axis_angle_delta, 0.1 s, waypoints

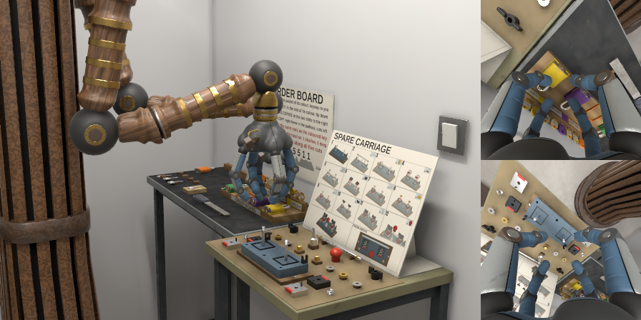R 374 -305 184, 0 0 -100, 10 100 0, 78, tips 0 -49 179, 49 0 179, 0 48 179, -48 0 179. L 577 3 72, 2 -1 -100, -100 -3 -2, 57, tips 0 38 179, 37 0 178, -1 -39 179, -38 0 179. Base. Camera -355 -1538 598, 46 86 -23, 88 -47 0

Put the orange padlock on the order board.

right position: 0.0 0.1 0.0; rotation: -1.00 0.02 0.00 0.1; gripper: 7.8; thumb: 0.0 0.0 0.0; index: 0.0 0.0 0.0; middle: 0.0 0.0 0.0; ring: 0.0 0.0 0.0
left position: 0.5 6.3 1.3; rotation: -0.02 -0.03 -1.00 0.4; gripper: 6.0; thumb: 0.0 0.2 0.0; index: 0.2 0.0 0.1; middle: 0.1 -0.1 0.0; ring: -0.2 0.0 0.0
base: 0.0 0.0 0.0
